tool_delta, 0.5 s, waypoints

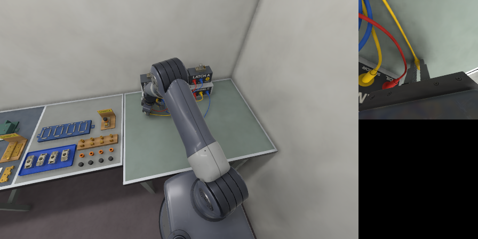R -202 739 572, -25 97 5, -21 0 -98, 11. Base. Camera 753, 0 82 57, 100 0 0

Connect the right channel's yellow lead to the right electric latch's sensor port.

R513517440506500521489 B500500500
